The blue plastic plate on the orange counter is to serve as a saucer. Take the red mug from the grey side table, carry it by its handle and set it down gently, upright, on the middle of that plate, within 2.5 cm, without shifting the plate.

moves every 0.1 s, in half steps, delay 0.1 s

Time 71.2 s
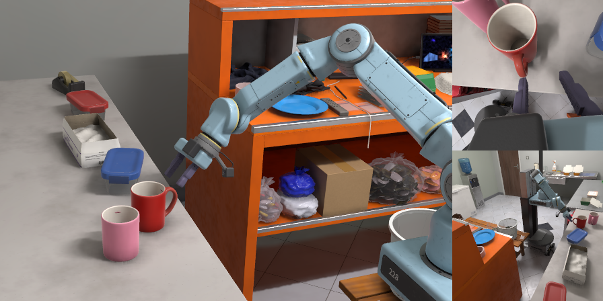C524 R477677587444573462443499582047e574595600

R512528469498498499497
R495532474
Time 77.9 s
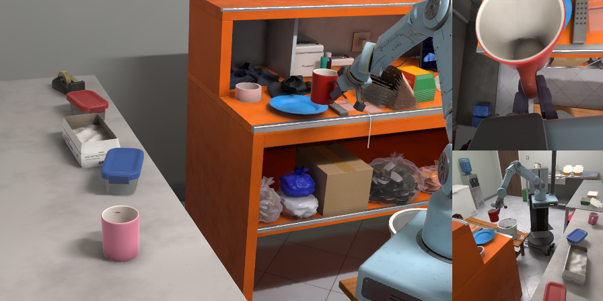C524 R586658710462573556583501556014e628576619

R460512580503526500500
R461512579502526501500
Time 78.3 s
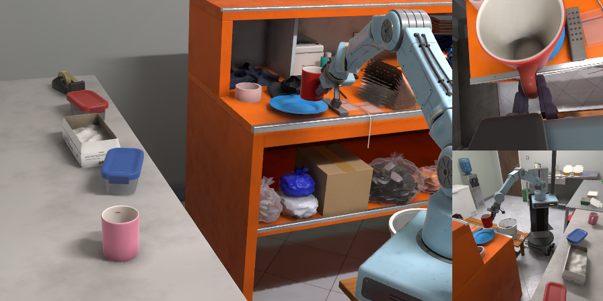C524 R577662730475574563593501537014e606590625

R474522559503512500500
R482526549503508500500
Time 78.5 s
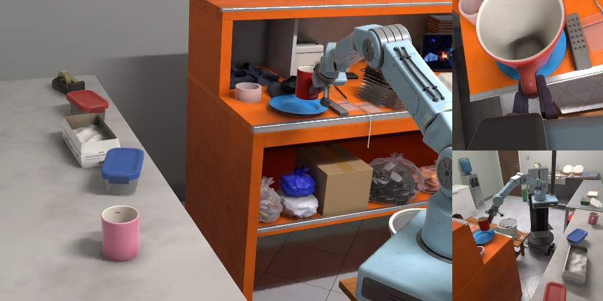C524 R573665738479574564595501530014e598601628

R485532539
R490532525
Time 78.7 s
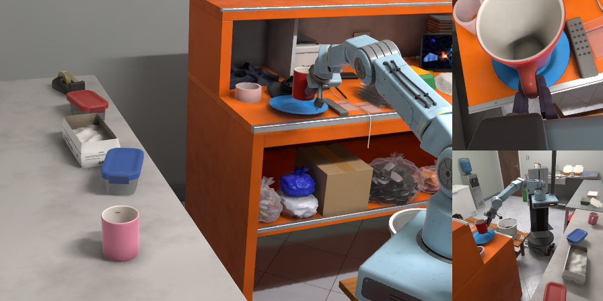C524 R571668743482574565596500527014e596612631

R497528513
R499520507
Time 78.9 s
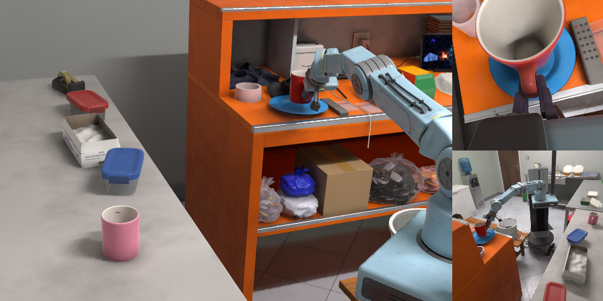C524 R570672746482573565596500527014e596621634

R500512503
hold
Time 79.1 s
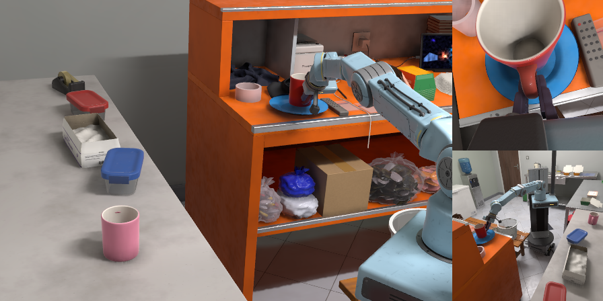C524 R570674747482573566596500527014e597625634

R500500500
hold
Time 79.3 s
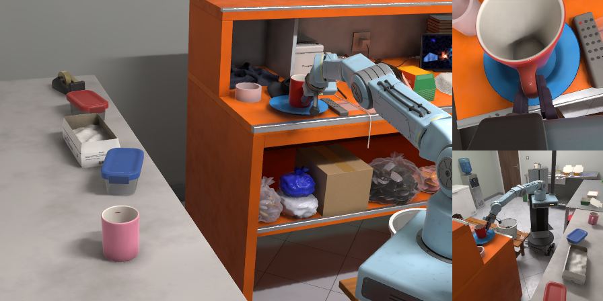C524 R570675747482573566596500527014e597625634

hold
hold
R497502500
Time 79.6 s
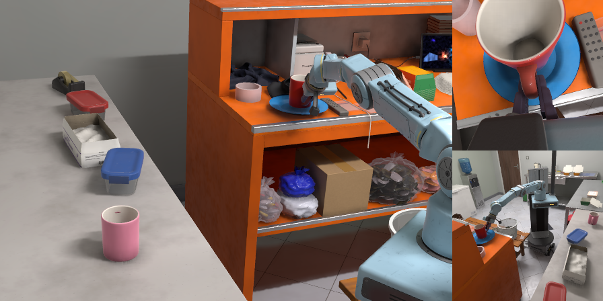C524 R570675747482573566596500527014e597625634

R496506499
R494508498
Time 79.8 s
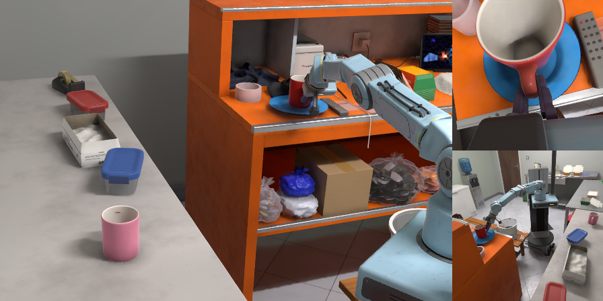C524 R570676747482573566596500527014e597626634

R491506498
R493506499
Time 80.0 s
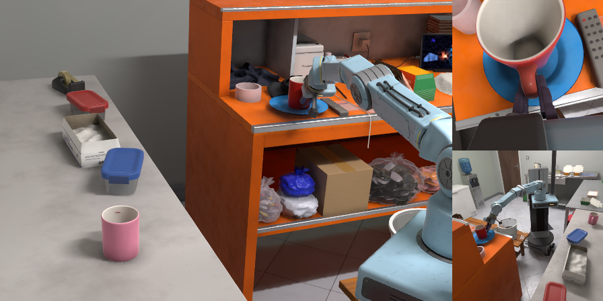C524 R569677747482573566596500526014e596626634

R497508500
R500508500
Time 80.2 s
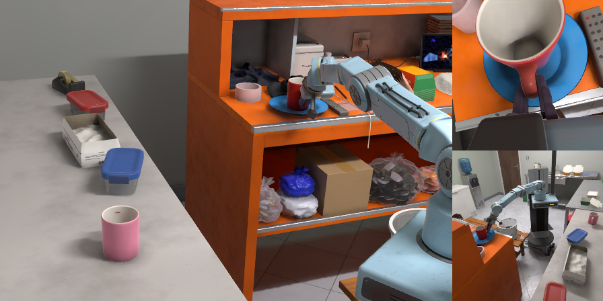C524 R568678747482573566596500527014e596627634

R500508500
R500498500
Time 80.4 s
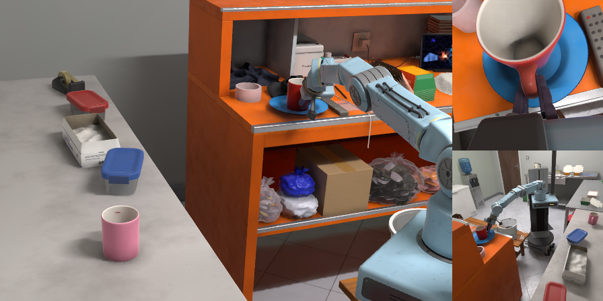C524 R568678746482573566596500527014e596627634

hold
hold
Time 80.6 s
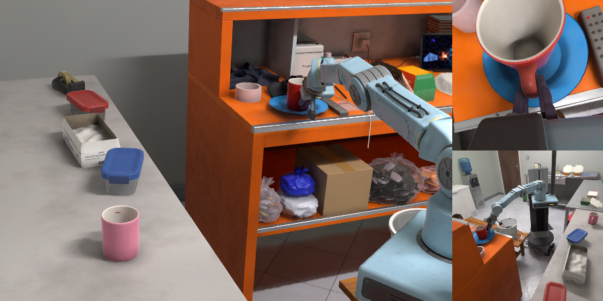C524 R568678746482573566596500526014e596627634

hold
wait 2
R502500501500502500522
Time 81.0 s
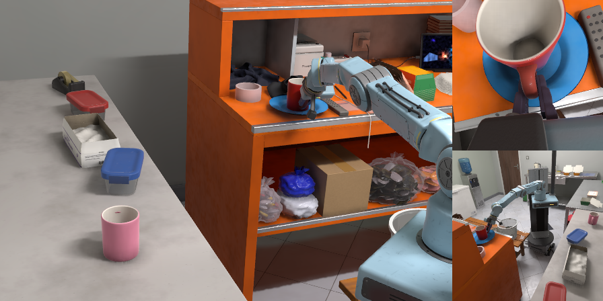C524 R568678746482573566596500527014e596627634

hold
hold
